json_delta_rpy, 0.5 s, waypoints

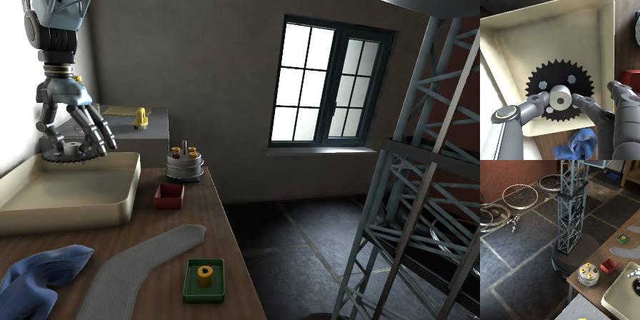R 680 -585 162, -1 1 -100, -89 45 2, 34, tips 0 -29 175, 30 95 176, 0 28 178, -30 95 176. Base. Camera 589 202 400, -46 -82 -35, -88 46 8

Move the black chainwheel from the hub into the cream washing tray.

{"arm": {"position": {"x": 10.6, "y": 0.4, "z": -99.2}, "rotation": {"roll": -0.2, "pitch": -0.7, "yaw": 0.0}, "grip": 0.12, "thumb": {"thumb_x": 0.0, "thumb_y": 20.0, "thumb_z": -7.0}, "index": {"index_x": 0.0, "index_y": -0.1, "index_z": 0.1}, "middle": {"middle_x": 0.0, "middle_y": -31.0, "middle_z": -12.0}, "ring": {"ring_x": 0.0, "ring_y": -0.1, "ring_z": 0.1}}, "base": {"forward": 0.1, "left": 0.0, "turn_left": 0.0}}
